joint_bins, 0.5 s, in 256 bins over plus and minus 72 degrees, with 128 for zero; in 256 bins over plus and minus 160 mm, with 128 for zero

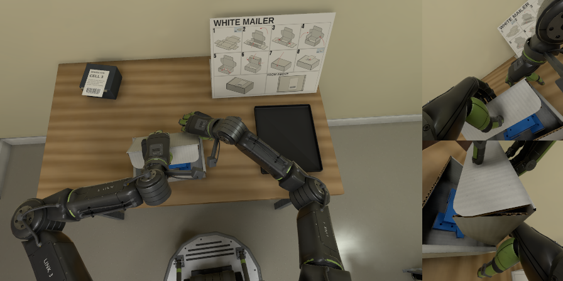R joints 54 19 -51 87 52 -65 -15, 570 -10 67, 23 -2 -97, 47 88 9, 90, tips 15 -6 125, 21 99 126, 4 99 125, -12 100 122, -28 99 105. L joints 77 35 -74 125 35 -97 79, 485 87 175, 23 1 -97, -97 -1 -23, 37, tips 17 -15 125, 21 -67 125, 4 -68 125, -12 -68 121, -28 -66 109. Torso joints 426. Base. Camera 208 -12 938, 35 -5 -93, -13 -99 0

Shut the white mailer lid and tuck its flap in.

127 129 128 130 128 127 129 238 128 128 128 129 127 128 128 128 128 128 128 128 128 128 128 115 131 102 145 70 124 146 59 128 128 128 128 128 128 128 128 128 128 128 128 128 128 128 127 128 128 128
